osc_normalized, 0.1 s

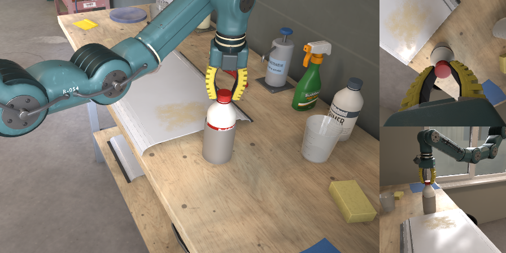R 527 87 187, 2 0 -100, 86 -50 1, 31. Camera 111 -490 645, 39 68 -62, 89 -46 4

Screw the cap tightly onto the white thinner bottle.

[0.000, 0.000, 0.000, 0.000, 0.000, 0.000, 1.00]
